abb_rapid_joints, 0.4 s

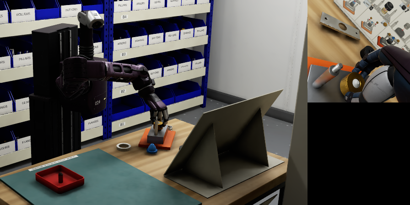R joints 134 50 -124 124 76 -73 88, 474 -179 72, 0 1 -100, 97 -26 0, 29, tips 12 19 104, 20 60 105, 5 60 105, -8 33 50, -18 33 45. Torso joints 505. Base. Camera 1176 -1876 759, -37 87 -31, 91 40 4
MoveAbsJ [134.2,49.8,-123.9,123.9,75.9,-72.7,88.2], vmax, fine, tool0;
g_MoveTo 28.5;
Set_thumb [12.3,18.5,104.2];
Set_index [20.4,59.6,105.4];
Set_middle [4.9,59.7,104.8];
Set_ring [-8.0,33.3,50.0];
Set_little [-17.7,33.1,44.8];
Set_torso [504.8];
Set_base [0.0,0.0,0.0];

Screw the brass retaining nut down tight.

MoveAbsJ [140.6,34.8,-135.1,119.3,85.6,-77.7,116.1], vmax, fine, tool0;
g_MoveTo 13.7;
Set_thumb [14.4,34.3,100.4];
Set_index [18.5,49.0,102.5];
Set_middle [4.8,52.6,102.7];
Set_ring [-8.0,34.3,48.3];
Set_little [-17.7,33.8,43.8];
Set_torso [505.9];
Set_base [-0.1,-0.1,0.0];
